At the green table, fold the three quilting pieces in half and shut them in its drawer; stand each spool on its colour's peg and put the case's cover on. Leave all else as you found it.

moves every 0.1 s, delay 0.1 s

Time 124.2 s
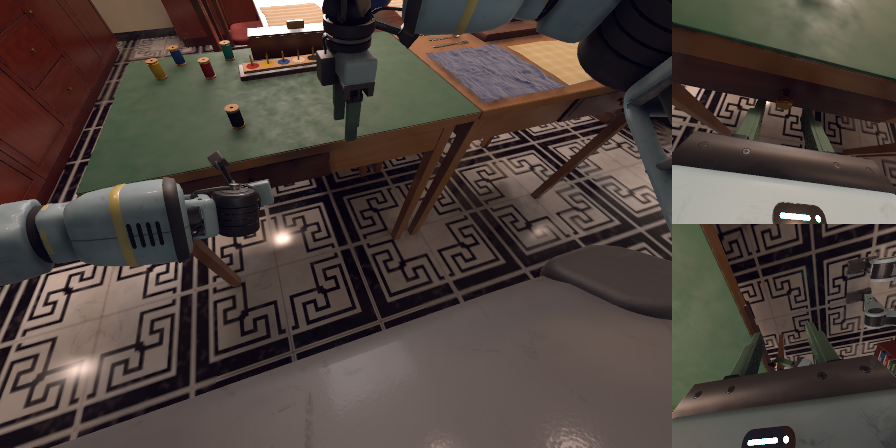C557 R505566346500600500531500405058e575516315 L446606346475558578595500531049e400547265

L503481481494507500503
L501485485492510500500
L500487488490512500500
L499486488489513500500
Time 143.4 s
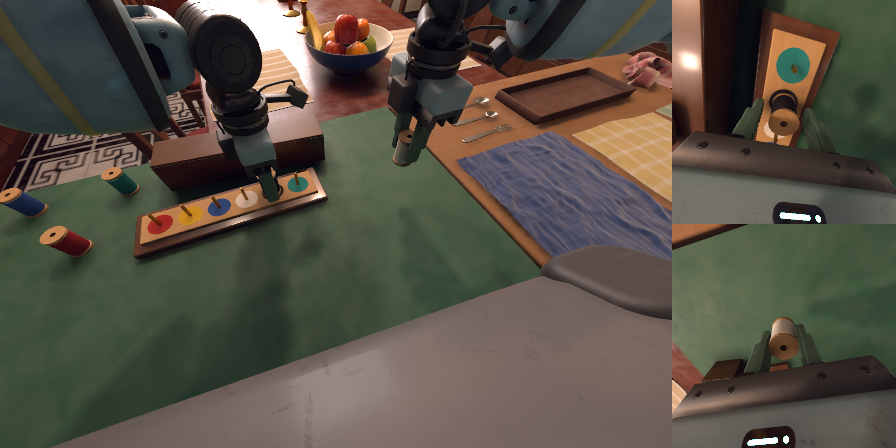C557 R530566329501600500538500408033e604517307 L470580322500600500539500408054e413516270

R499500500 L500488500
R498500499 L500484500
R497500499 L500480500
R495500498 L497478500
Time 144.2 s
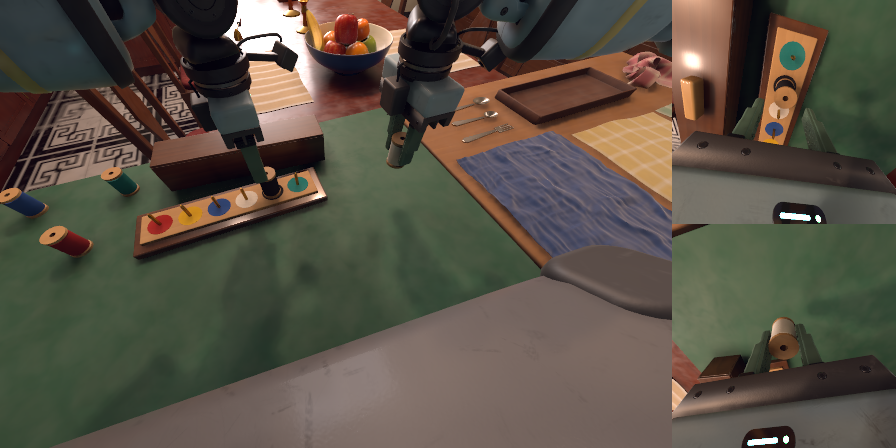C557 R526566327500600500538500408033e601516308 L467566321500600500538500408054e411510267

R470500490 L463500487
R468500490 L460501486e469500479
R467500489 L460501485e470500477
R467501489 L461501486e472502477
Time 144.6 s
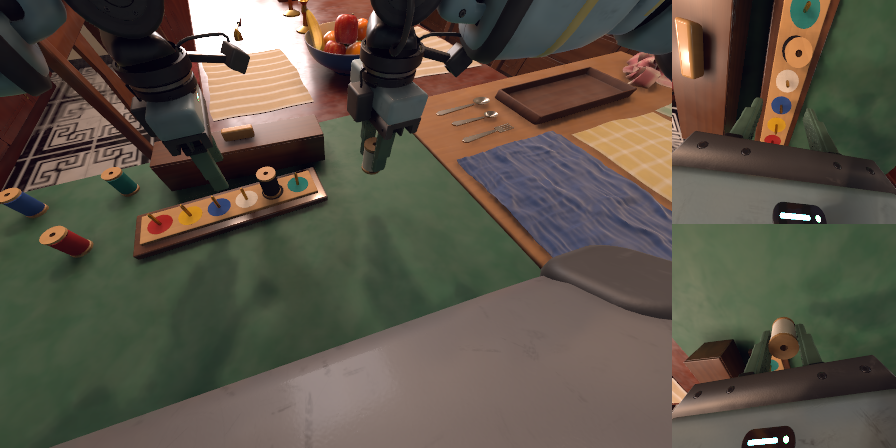C557 R514566324500600500538500408033e590515312 L451566316500600500538500408057e399510259

R467501490 L460501486e474503477
R467500490 L460500486
R468500489e469496503 L460501485
R468500489e468494501 L460501486
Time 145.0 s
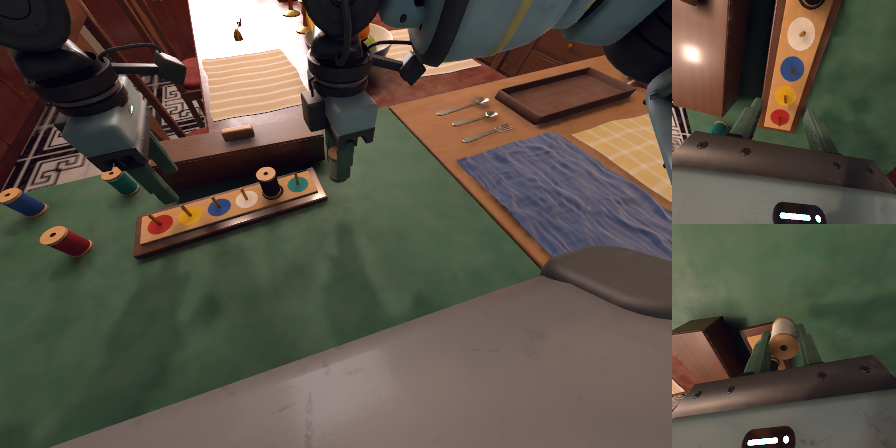C557 R500566319500600500538500408033e577513314 L434566309500600500538500408057e387511248

R467500490 L460501486
R467500490 L460501486
R468501489 L461501486
R468500489 L461501486e485506475
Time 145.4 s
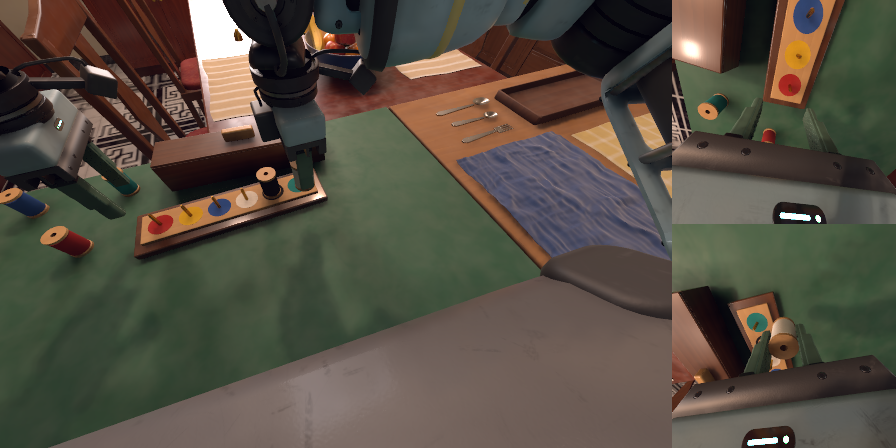C557 R486567314500600501538500408033e563512315 L417566303500600500538500408057e377514236

R467500489 L461501486e487504475
R469500490 L462501487e489504477
R472501491 L465501488
R477500493499500501500 L471500490
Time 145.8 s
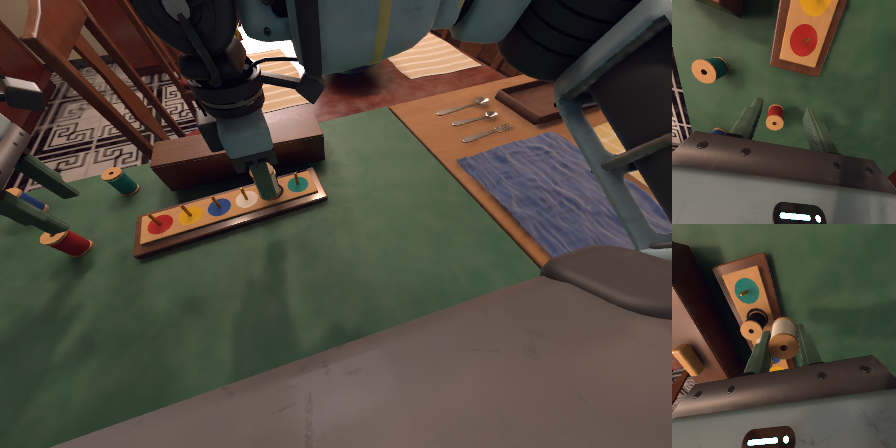C557 R472567309500600501538500408033e549512313 L400567297500600500538500408057e371516225

R481500494 L477500492
R487500496 L484500494
R492501497 L490501496
R496500499 L495500498
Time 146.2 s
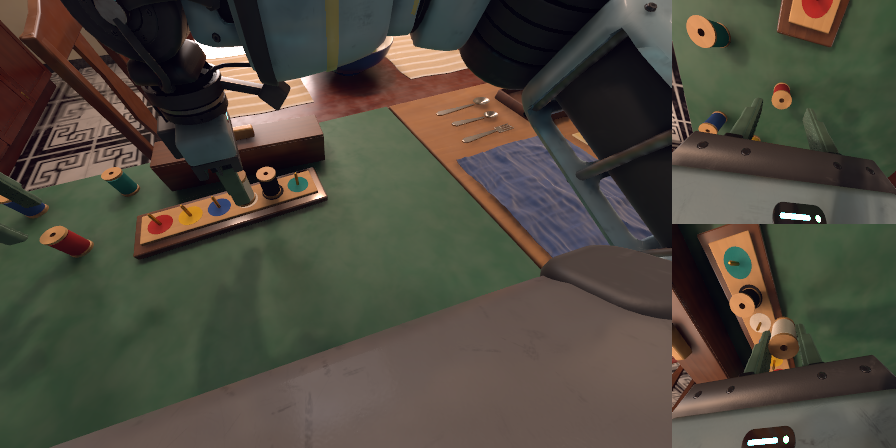C557 R464567307500600500538500408033e541513311 L390567293500600500538500408057e369519219

L498500500
hold
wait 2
R500500501
R499501502
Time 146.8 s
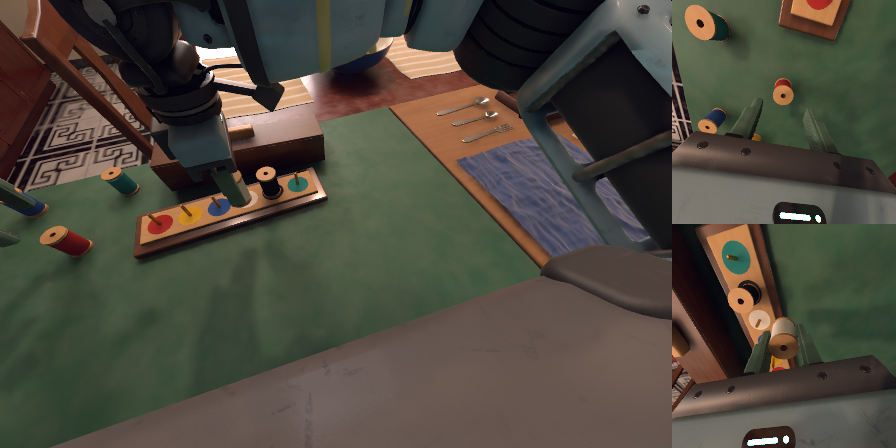C557 R463567306500600500538500408033e540513310 L388567293500600500538500408057e368519218

R498501505500500499500
R497501507
R496501510
R496502512
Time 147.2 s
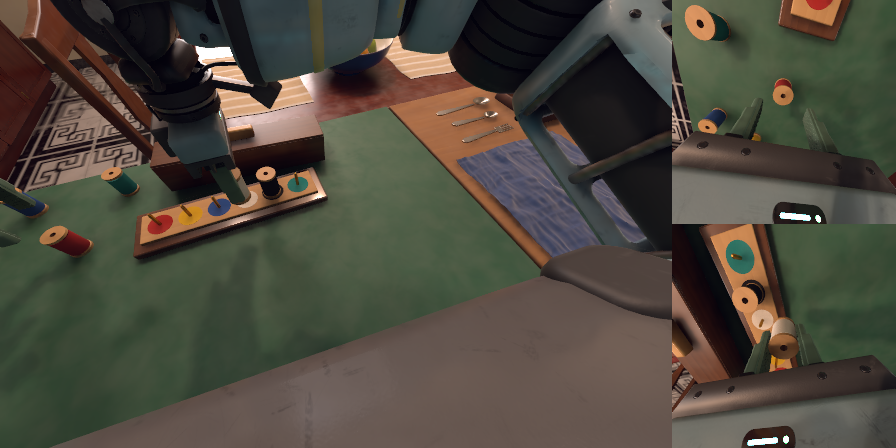C557 R462567308500600500538500408033e539513310 L388567293500600500538500408057e368519218

R495502513
R494502514
R495502513501500500500
R496503511
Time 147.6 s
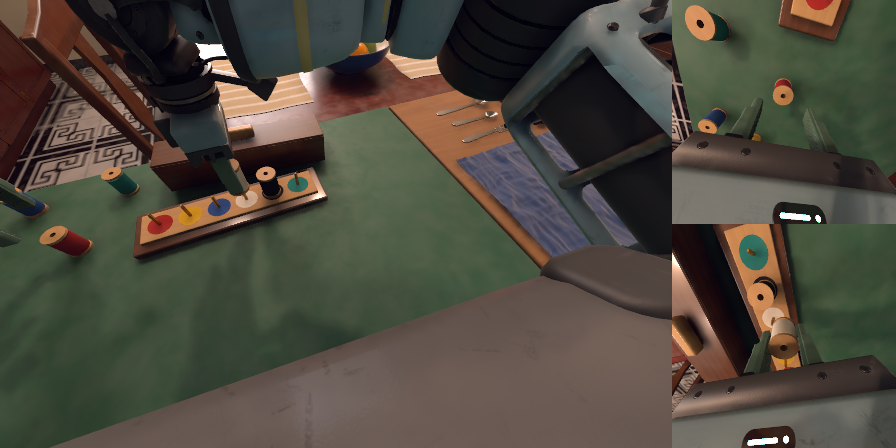C557 R460568314500600500538500408033e536515310 L388567293500600500538500408057e368519218

R497504507
R498505504
R499504502
hold
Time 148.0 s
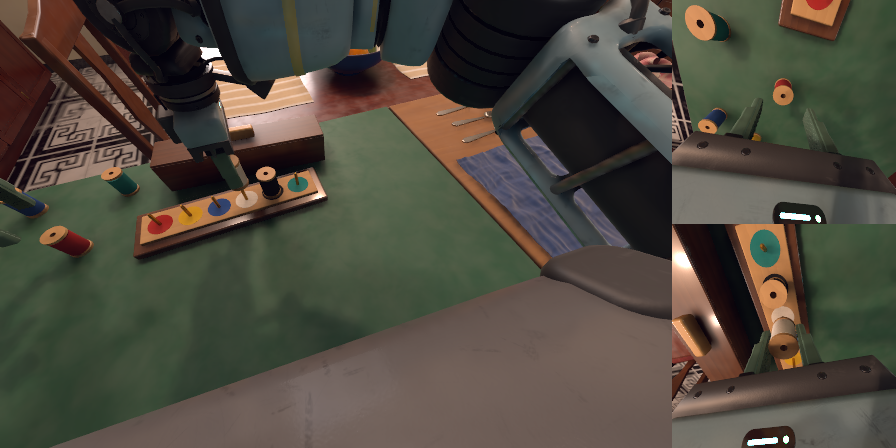C557 R458569317500600500538500408033e535516309 L388567293500600500538500408057e368519218

R500501500
hold
hold
hold
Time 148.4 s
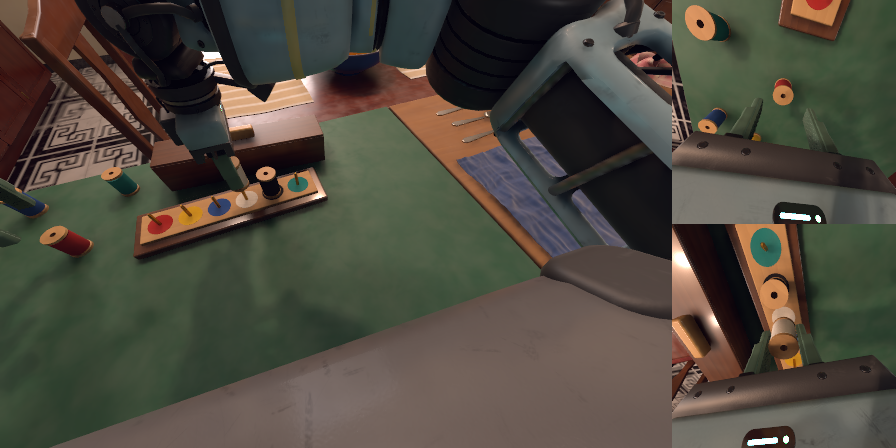C557 R458570317500600501538500408033e535517309 L388567293500600500538500408057e368519218

hold
R500501500
R500503500
R500505500499500500500
R500505500
R500505500
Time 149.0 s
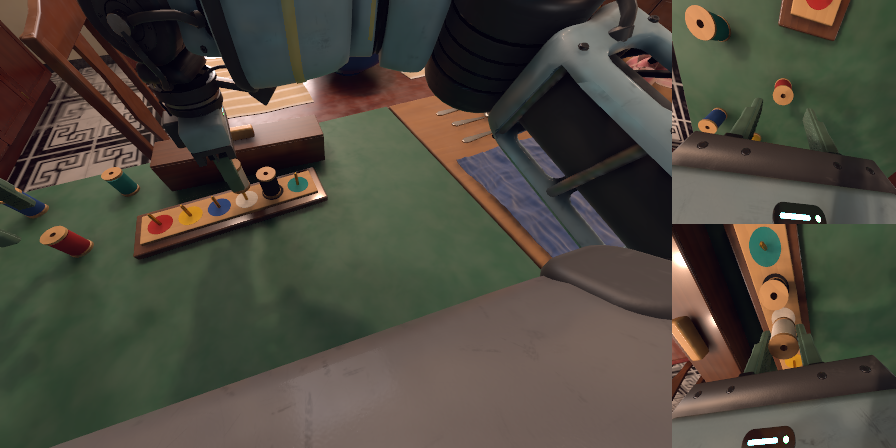C557 R458571317500600500538500408033e535517310 L388567293500600500538500408057e368519218

R500505500
R500506500
R500506500e501500500
R500505500e501500500
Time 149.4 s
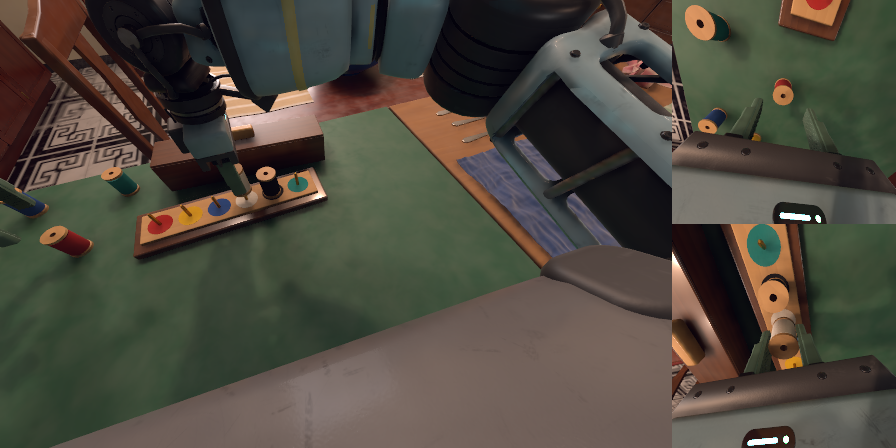C557 R458574317500600500538499408033e535519310 L388567293500600500538500408057e368519218

R500504500
R500505500
R500505500
R500505500
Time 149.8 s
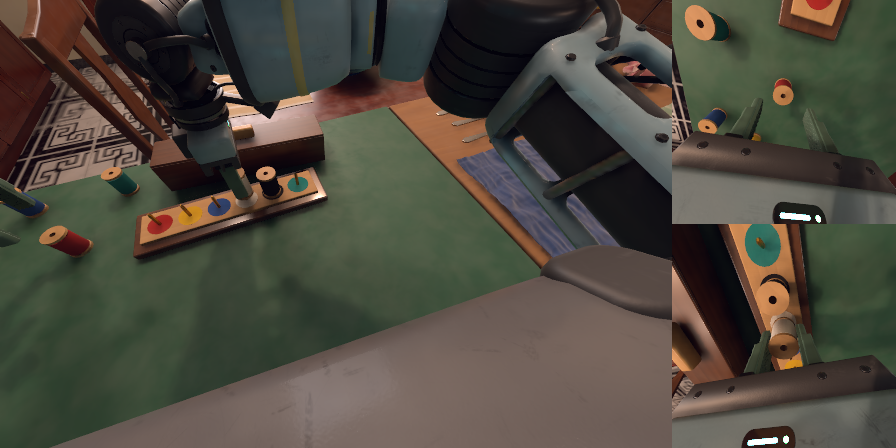C557 R458576317500600500538499408033e535519310 L388567293500600500538500408057e368519218

R500505500
R500505500
R500505500
R500505500
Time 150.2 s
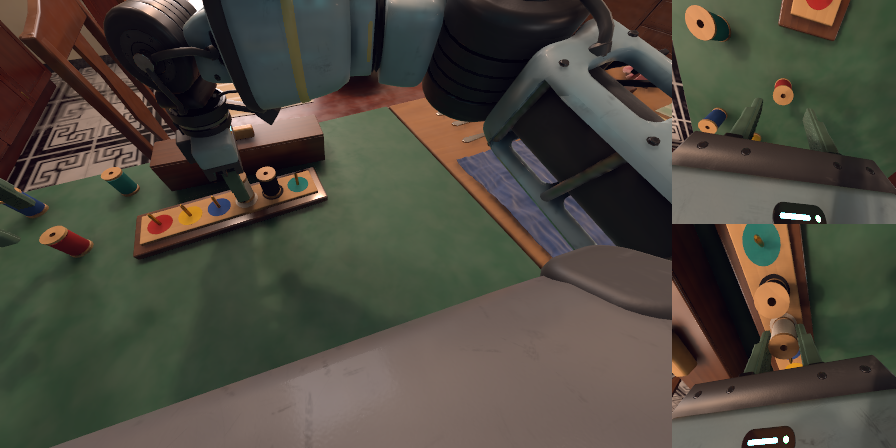C557 R458578317500600500538500408033e535520310 L388567293500600500538500408057e368519218

R500505500
R500505500
R500505500
R500504500
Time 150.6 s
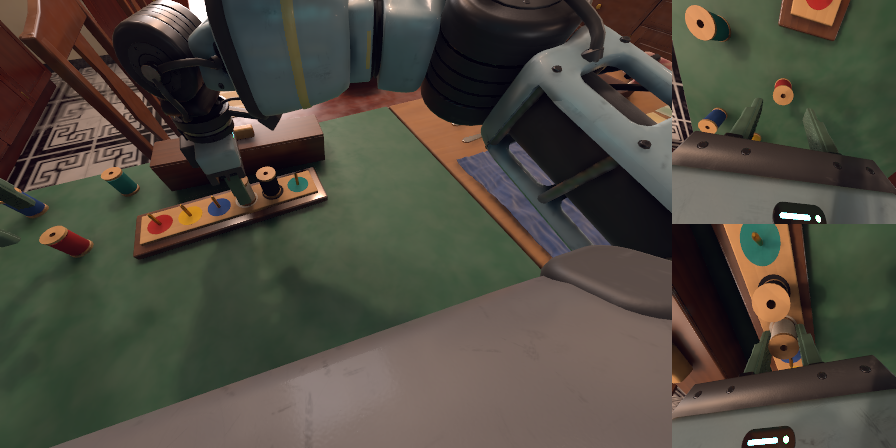C557 R458580317500600500538500408033e535521310 L388567293500600500538500408057e368519218

R500500500
hold
hold
hold
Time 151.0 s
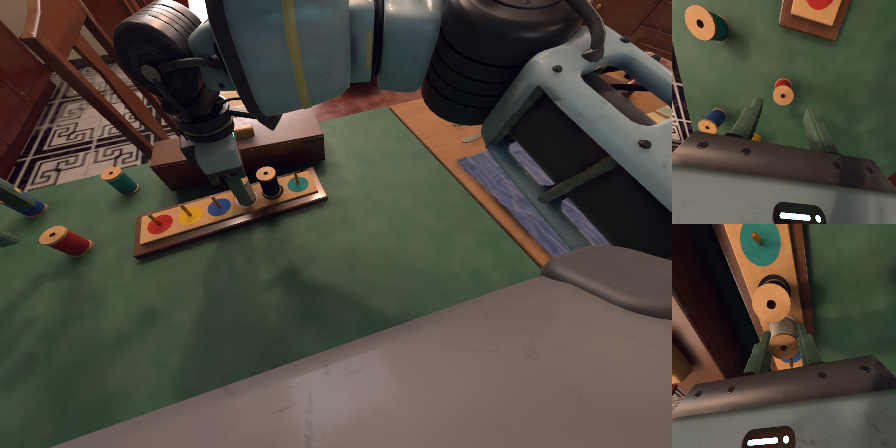C557 R458580317500600500538500408033e535521310 L388567293500600500538500408057e368519218

hold
hold
R500500500500500500510
R500500500500500500509
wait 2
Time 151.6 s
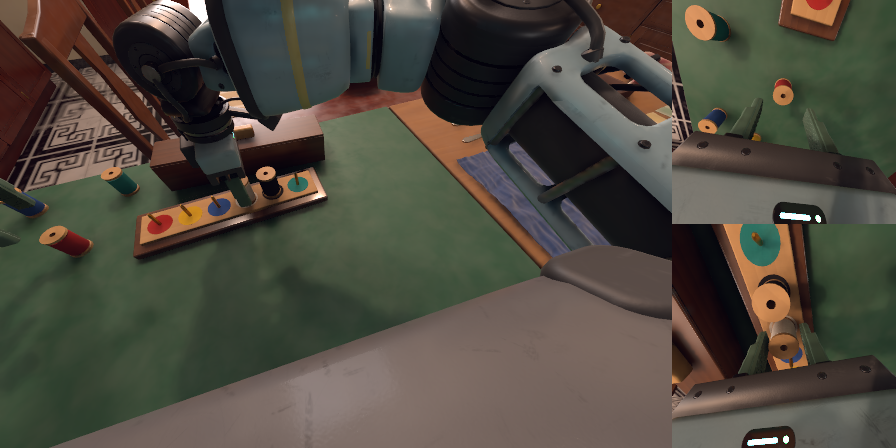C557 R458580317500600500538500408042e535521311 L388567293500600500538500408057e368519218

R500500500500500500512
hold
hold
hold
